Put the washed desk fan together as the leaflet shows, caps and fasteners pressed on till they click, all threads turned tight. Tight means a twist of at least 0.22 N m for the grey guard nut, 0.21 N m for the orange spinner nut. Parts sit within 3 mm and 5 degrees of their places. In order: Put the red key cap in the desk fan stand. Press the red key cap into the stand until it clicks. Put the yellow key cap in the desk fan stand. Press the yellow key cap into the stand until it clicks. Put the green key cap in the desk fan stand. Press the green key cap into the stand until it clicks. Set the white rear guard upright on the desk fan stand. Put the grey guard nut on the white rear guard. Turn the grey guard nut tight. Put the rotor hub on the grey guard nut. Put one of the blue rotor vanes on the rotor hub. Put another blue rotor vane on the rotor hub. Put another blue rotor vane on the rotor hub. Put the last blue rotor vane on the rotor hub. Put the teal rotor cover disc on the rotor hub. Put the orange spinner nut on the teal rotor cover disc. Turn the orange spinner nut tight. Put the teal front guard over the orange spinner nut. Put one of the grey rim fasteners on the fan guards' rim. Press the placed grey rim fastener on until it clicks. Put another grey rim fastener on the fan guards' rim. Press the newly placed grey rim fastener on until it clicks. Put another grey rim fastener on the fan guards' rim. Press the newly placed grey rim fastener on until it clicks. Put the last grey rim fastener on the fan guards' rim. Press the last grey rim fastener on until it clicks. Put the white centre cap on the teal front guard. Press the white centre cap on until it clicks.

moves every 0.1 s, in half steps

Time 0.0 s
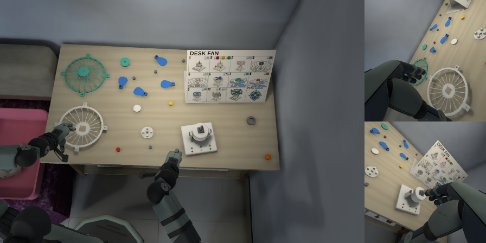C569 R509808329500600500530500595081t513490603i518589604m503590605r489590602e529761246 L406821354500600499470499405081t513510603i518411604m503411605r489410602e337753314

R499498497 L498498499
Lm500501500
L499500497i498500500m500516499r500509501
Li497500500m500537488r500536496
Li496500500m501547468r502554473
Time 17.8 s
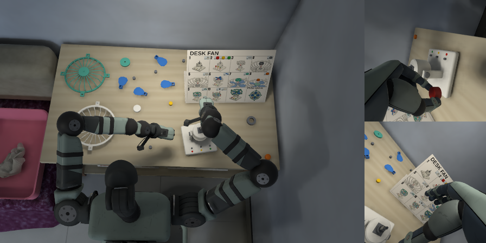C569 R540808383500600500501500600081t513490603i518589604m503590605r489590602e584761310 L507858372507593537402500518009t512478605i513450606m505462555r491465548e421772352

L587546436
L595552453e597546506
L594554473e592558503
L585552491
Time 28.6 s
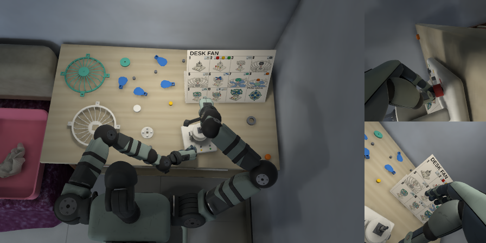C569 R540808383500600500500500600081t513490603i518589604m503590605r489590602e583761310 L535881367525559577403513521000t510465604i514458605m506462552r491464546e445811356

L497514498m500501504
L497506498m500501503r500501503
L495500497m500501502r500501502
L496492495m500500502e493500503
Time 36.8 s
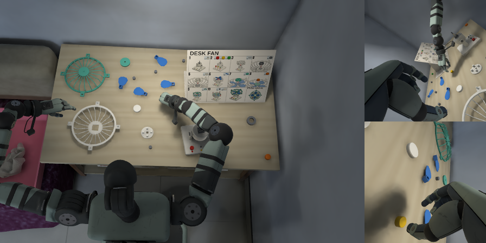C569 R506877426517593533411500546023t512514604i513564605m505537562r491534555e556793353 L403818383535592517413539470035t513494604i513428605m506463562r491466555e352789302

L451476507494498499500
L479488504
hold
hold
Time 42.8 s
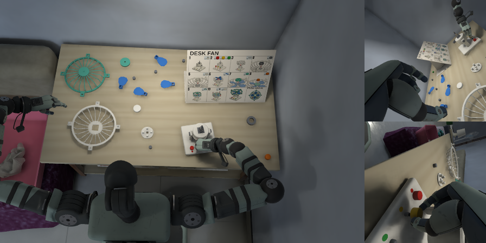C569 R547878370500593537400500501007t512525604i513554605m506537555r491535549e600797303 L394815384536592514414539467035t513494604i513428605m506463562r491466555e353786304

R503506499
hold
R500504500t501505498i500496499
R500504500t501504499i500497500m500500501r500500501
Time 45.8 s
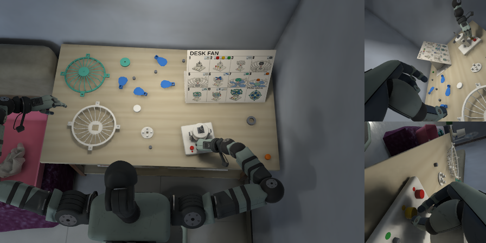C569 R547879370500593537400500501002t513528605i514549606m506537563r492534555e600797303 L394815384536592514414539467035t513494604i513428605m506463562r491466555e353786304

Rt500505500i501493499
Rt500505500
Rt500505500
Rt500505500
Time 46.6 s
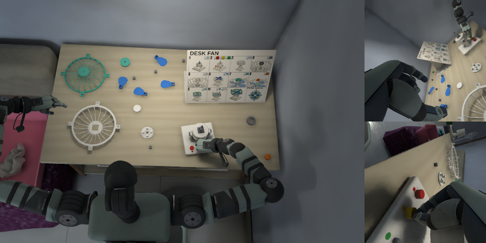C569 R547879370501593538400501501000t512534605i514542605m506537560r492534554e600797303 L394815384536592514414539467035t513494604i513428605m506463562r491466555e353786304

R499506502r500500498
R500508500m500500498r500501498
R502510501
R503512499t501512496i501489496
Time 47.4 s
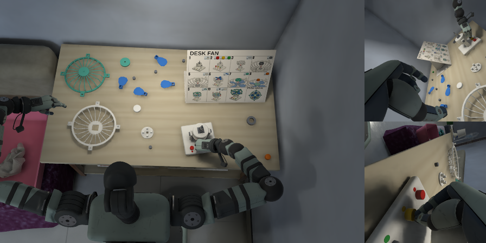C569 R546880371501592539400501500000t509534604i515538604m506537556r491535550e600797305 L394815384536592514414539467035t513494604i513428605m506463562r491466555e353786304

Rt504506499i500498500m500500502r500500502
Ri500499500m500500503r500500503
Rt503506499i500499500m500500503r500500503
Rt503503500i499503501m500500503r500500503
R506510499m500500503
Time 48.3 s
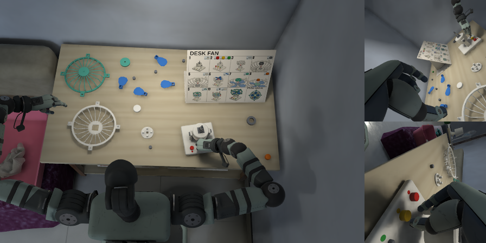C569 R547876369500593536400499502008t513524606i513552607m505537561r491534554e602800297 L394815385536592514414539467035t513494604i513428605m506463562r491466555e353786304

R486384466484514518500i500515498
R485382482482514522500
R483382497481516523500i500502499
R481382507480516525500t500499500
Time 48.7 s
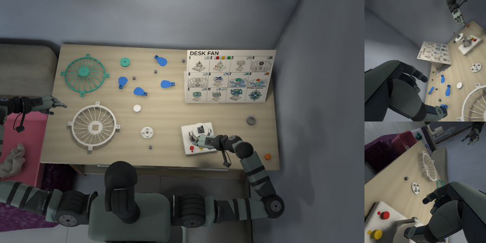C569 R543848363487596525403483515034t512507605i513571606m505537563r491533556e603807291 L394815384536592514414539467035t513494604i513428605m506463562r491466555e353786304

R482382517481516526500
R481384526486516527500e495452520
R483392539489514526500e493452526
R484408549489512521500
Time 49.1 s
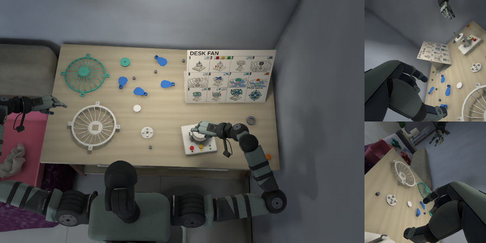C569 R539824369472594516410468528035t512507605i513572605m505537563r491533556e602797295 L394815384536592514414539467035t513494604i513428605m506463562r491466555e353786304

R490436555492510516500
R493466550495506511500
R498486529
hold
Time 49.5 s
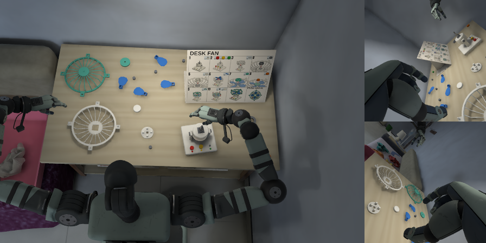C569 R537815379465593514414462534035t512507605i513572605m505537563r491533556e599788301 L394815385536592514414539467035t513494604i513428605m506463562r491466555e353786304

hold
hold
hold
B501500496
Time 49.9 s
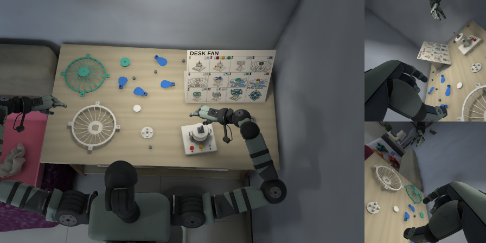C569 R537815379464592514414462534035t512507605i513572605m505537563r491533556e599788301 L394815384536592514414539467035t513494604i513428605m506463562r491466555e353786304

B503500488
B506499478
B508499469
B510499461
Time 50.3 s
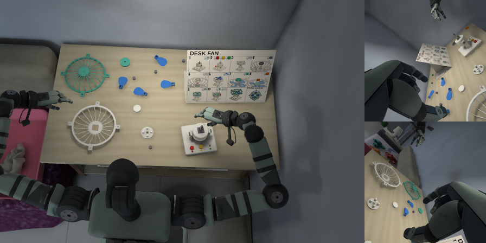C569 R543815377465592516416462539035t512507605i513572605m505537563r491533556e601788296 L401815391537592512412539472035t513494604i513428605m506463562r491466555e355786313

B512499453
B514499446
B515498439
B516498433
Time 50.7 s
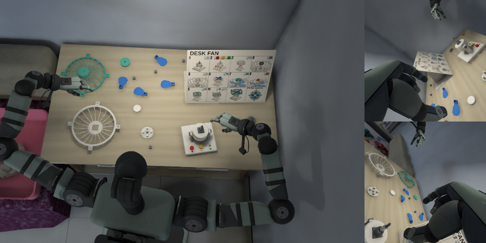C569 R560815371468592521423462551035t512507605i513572605m505537563r491533556e605788282 L422815407538592506409539486035t513494604i513428605m506463562r491466555e365786336

B518497428
R502500497 B520497424
B521497421
B521498418
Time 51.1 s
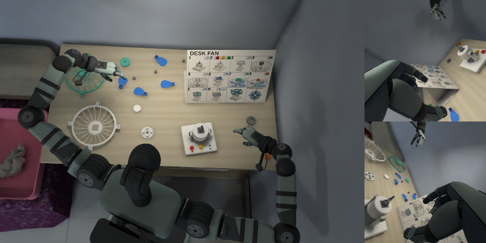C569 R582815358474592528436462567035t512507605i513572605m505537563r491533556e606788261 L455815423539592497408539507035t513494604i513428605m506463562r491466555e384786367

B521497416
B521497415
B521497416
B521497417
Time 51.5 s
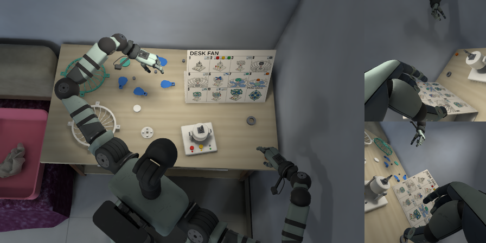C569 R603815338481592533455462581035t512507605i513572605m505537563r491533556e602788238 L496815432537592488413539529035t513494604i513428605m506463562r491466555e413786396

B520497420
B519497423
B518498428
B517498433
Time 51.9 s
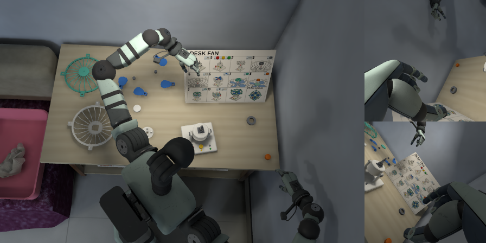C569 R617815315489592537474462589035t512507605i513572605m505537563r491533556e593788218 L534815431533592480421539548035t513494604i513428605m506463562r491466555e445786415

B516498439
B514498445
B512499453
B510499461
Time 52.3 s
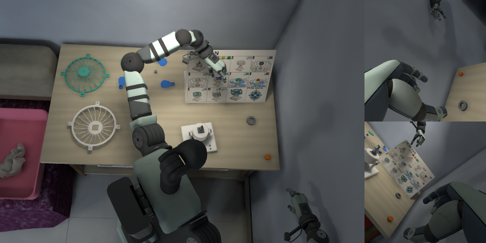C569 R624815297496592538489462592035t512507605i513572605m505537563r491533556e584788205 L562815425529592475430539561035t513494604i513428605m506463562r491466555e471786424

B508499469
B505499477
B503500487
hold
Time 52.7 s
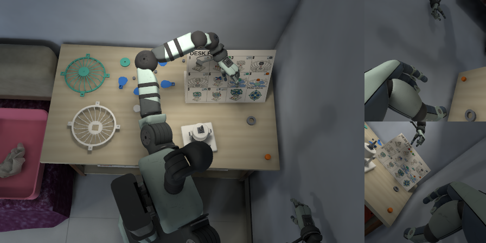C569 R626815289498592538496462592035t512507605i513572605m505537563r491533556e580788200 L573815421527592473435539565035t513494604i513428605m506463562r491466555e482786426

hold
L465494492501496498500t500499500i500501500 B500500500
L431492486503492499500t500496500i500505500
L402494491506490499500t500495500i500506500
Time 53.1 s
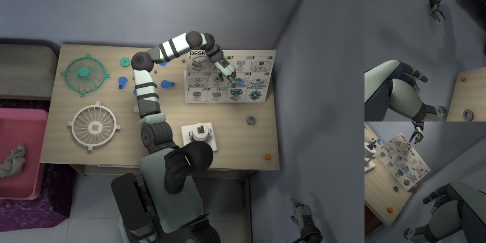C569 R626815289498592538496462592035t512507605i513572605m505537563r491533556e580788200 L566814420529592474433539564033t513493604i513430605m506463562r491466555e476791426

L391500506508488498500t500495500i500505500
L415506511506490499500t500495500i500504500
Re500498500 L450506512504494500500i500503500e483528494
L472504511t499500500i500501500e484502495
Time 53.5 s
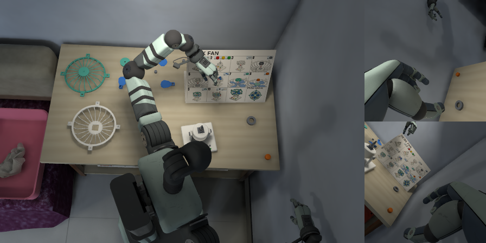C569 R625815289498592538496462592035t512507605i513572605m505537563r491533556e580788200 L550814422532593480430537560025t513487604i513436605m506463562r491466555e468805425

L475506510503498502500t500495499i500506499r500500499e481498493
Re500502500 L473504509503496499500t500499500i500501500r501500500e479498492
L473502509503496499500t500497500i500503500r501500500e477498491
L473502509503496499500t500500501i500498501r500500501e479498489
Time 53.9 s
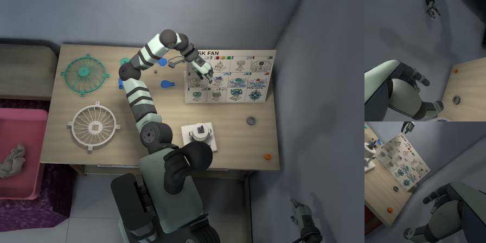C569 R626815289498592538496462592035t512507605i513572605m505537563r491533556e580788200 L545816424532593483428536559021t513485604i513439605m506463562r492466555e464804423

L475504510502496501500e484498492
L475504510502496501500e482498491
L458510526506492499500e467496482
L428526547508484498500e441494466
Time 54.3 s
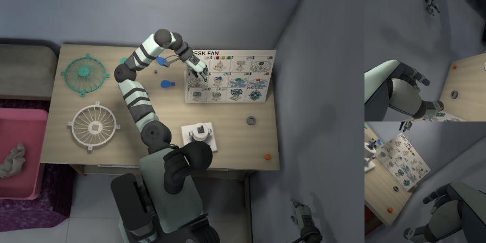C569 R626815289498592538496462592035t512507605i513572605m505537563r491533556e580788200 L538817428533593486426535557022t513484605i513437606m506463562r492466556e458804421

L410536566511480497500e432480454
L408542577513478498500e436464451
L421546583514478499500e452452456
L430550586513478501500e464452466
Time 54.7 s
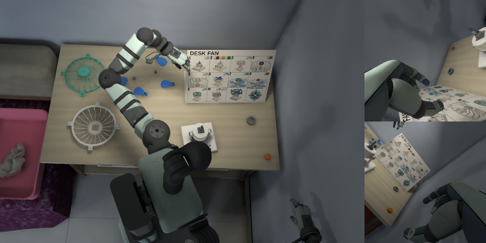C569 R625815289499592538496462592035t512507605i513572605m505537563r491533556e580788200 L520826444536593499418532548022t513484605i513437606m506463562r492466556e445797411

L438558589513478501500e487470483
L444562590513478501500
L453568591513476501500
L465574591513476501500
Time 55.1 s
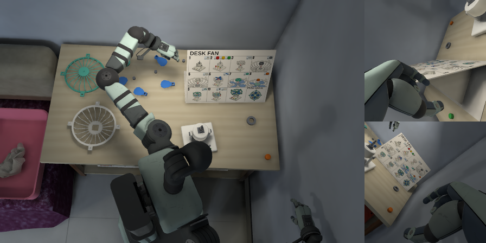C569 R626815289498592538496462592035t512507605i513572605m505537563r491533556e580788200 L509839464534593513411527537022t513484605i513437606m506463562r492466556e445794410

L480578589513478501500
L496582587512480503500
L514586579512482503500
L530588570511484502500
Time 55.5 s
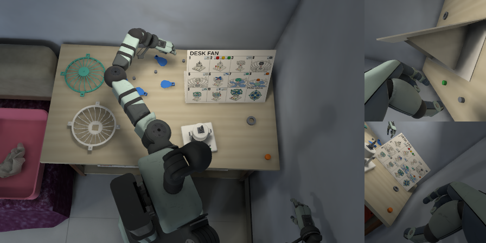C569 R626815289498592538496462592035t512507605i513572605m505537563r491533556e580788200 L507857483530592526406523526022t513484605i513437606m506463562r492466556e452801416

L537576554508486502500
L539558536506490501500
L534538521504492500500
L524524510
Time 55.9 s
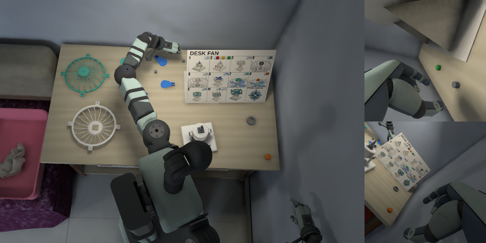C569 R626815289498592538496462592035t512507605i513572605m505537563r491533556e580788200 L514870492526591532404521519022t513484605i513437606m506463562r492466556e460807421

L517514503503498499500
L509508501
L506504499
hold
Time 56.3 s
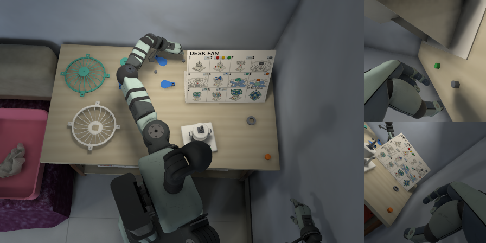C569 R625815289498592538496462592035t512507605i513572605m505537563r491533556e580788200 L516873493526591533404521519022t513484605i513437606m506463562r492466556e461808422

L501498498
L499496497500498500500
hold
L498498499500500500500
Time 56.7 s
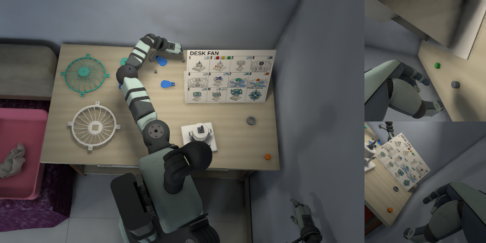C569 R626815289498592538496462592035t512507605i513572605m505537563r491533556e580788200 L516873493526591533404521518022t513484605i513437606m506463562r492466556e461808422

L498498499
hold
L517502496
L541508495
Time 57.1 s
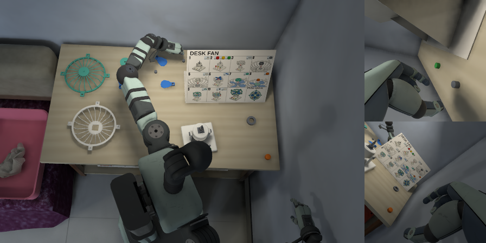C569 R625815289498592538496462592035t512507605i513572605m505537563r491533556e580788200 L517873493526591533404521518022t513484605i513437606m506463562r492466556e462808422

L563512494
L572514493
L575514492
L571514492
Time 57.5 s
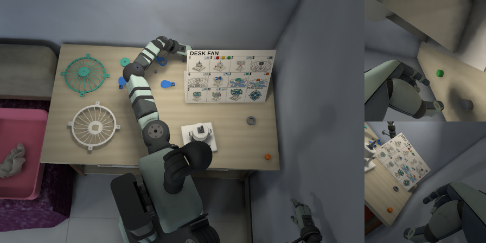C569 R626815289498592538496462592035t512507605i513572605m505537563r491533556e580788200 L532877492526591533404521518022t513484605i513437606m506463562r492466556e469808425

L565512491
L556508490
L548506490
L541506490
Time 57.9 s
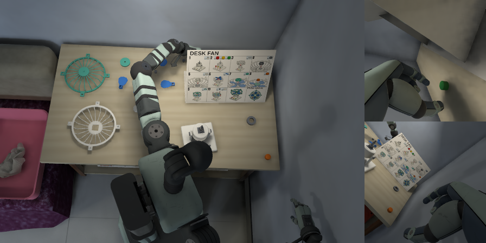C569 R626815289498592538496462592035t512507605i513572605m505537563r491533556e580788200 L545879491526591533404521518022t513484605i513437606m506463562r492466556e476809427

L533506492
L523502493
L515502495
L509500496
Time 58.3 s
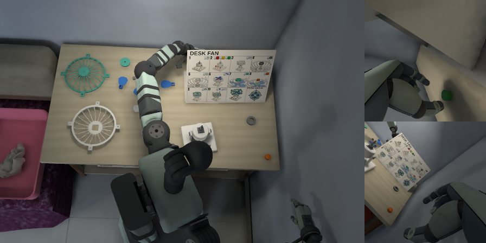C569 R626815289498592538496462592035t512507605i513572605m505537563r491533556e580788200 L550881490526591533404521518022t513484605i513437606m506463562r492466556e480809428

L504498498
L501498498
hold
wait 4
L498496499
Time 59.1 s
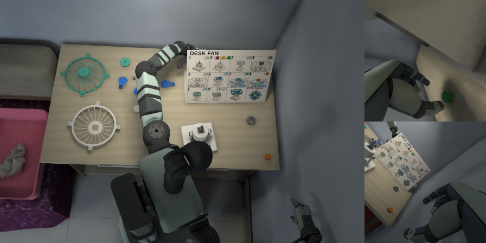C569 R626815289498592538496462592035t512507605i513572605m505537563r491533556e580788200 L551881490526591533404521518022t513484605i513437606m506463562r492466556e480809428

hold
hold
L500500500
L502516504
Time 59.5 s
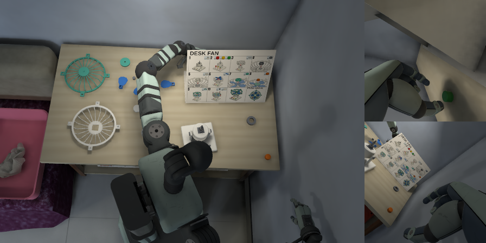C569 R626815289498592538496462592035t512507605i513572605m505537563r491533556e580788200 L551881490526591533404521518022t513484605i513437606m506463562r492466556e481809428

L506530509501500498500
L508534510
L509530508t500496500i500503500
L506520506t500493500i500506500
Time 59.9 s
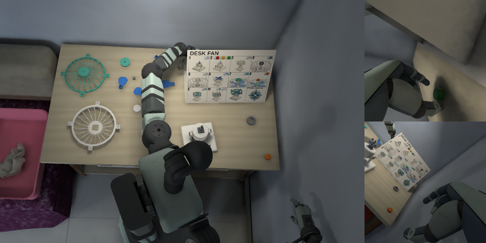C569 R626815289498592538496462592035t512507605i513572605m505537563r491533556e580788200 L553887492526591533404521518021t513484605i513437606m506463562r492466556e487814429

L502514504i500506500
Lt500494500i500506500
L501504498t500495500i500506500
Lt501495500i500506500
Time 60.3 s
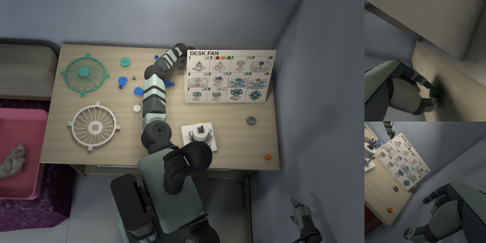C569 R625815289499592538496462592035t512507605i513572605m505537563r491533556e580788200 L553889493526590534404521518010t512476605i513445606m506463562r492466556e490817429

Lt501494500i500507500
Lt502496498i501505498r500500499
Lt502493497i501508497m500500498r500500497
Li501507497m500500497
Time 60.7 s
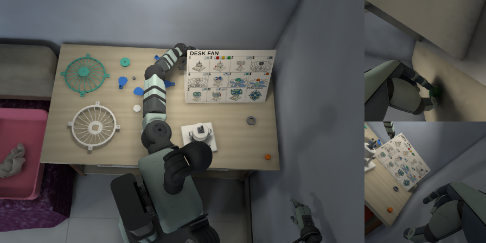C569 R626815289498592538496462592035t512507605i513572605m505537563r491533556e580788200 L554889493526590534404521518008t511476604i513447606m506463562r492466555e490817429

Lt502493498
Lt502493499m500500497r500500498
hold
L498498496
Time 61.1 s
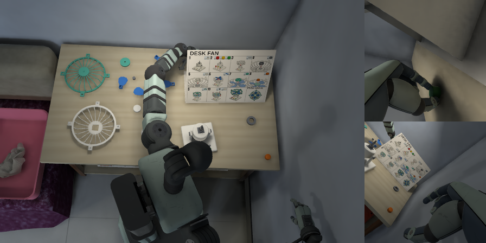C569 R626815289498592538496462592035t512507605i513572605m505537563r491533556e580788200 L554889493526590534404521518008t511476604i513448605m506463558r492466552e490817429

L492480490m500500497r500500498
L483462485t502494499i501505499
L463450487i501504499m500500499r500499499
L442450490t500498500i500502500r500499499
